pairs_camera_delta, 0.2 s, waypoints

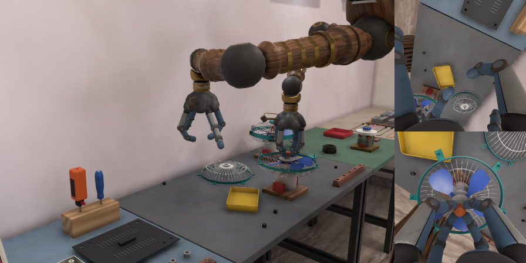R 386 87 1627, -1 97 23, 73 -16 66, 26, tips 0 -24 179, 23 0 179, -1 21 179, -23 0 179. L 16 31 1370, 1 97 24, -91 11 -40, 46, tips 0 33 163, 146 0 157, 0 -33 163, -144 0 160. Base. Camera 653, 0 -97 -24

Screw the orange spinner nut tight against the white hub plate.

R: position x=+0 y=+0 z=-1 rotation rx=-0.1 ry=+35.8 rz=+8.6 grip=-18 thumb thumb_x=+0 thumb_y=+16 thumb_z=-8 index index_x=-22 index_y=+0 index_z=-12 middle middle_x=+0 middle_y=-22 middle_z=-13 ring ring_x=+21 ring_y=+0 ring_z=-12 | L: position x=-1 y=+1 z=+0 rotation rx=-0.2 ry=-0.6 rz=+0.2 grip=+1 thumb thumb_x=+0 thumb_y=+0 thumb_z=+0 index index_x=+0 index_y=+0 index_z=+0 middle middle_x=+0 middle_y=+0 middle_z=+0 ring ring_x=-3 ring_y=+0 ring_z=-3 | base forward=+1 left=+0 turn_left=+0.0
